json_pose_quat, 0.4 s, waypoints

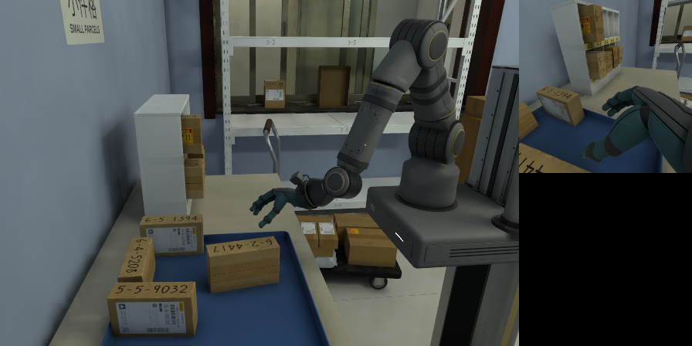R 492 41 130, 76 10 -64, 14 -99 1, 59, tips 12 3 105, 18 76 105, 4 75 105. Base. Camera 578 825 527, -10 -93 -34, -99 11 1
{"arm": {"position": [0.492, 0.041, 0.130], "rotation": [0.024, -0.904, -0.068, -0.421], "gripper": 0.059, "thumb": [0.012, 0.003, 0.105], "index": [0.018, 0.076, 0.105], "middle": [0.004, 0.075, 0.105]}, "base": [0.000, 0.000, 0.000]}

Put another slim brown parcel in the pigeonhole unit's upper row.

{"arm": {"position": [0.496, 0.111, 0.133], "rotation": [0.030, -0.904, -0.070, -0.422], "gripper": 0.060}, "base": [-0.001, 0.000, 0.000]}
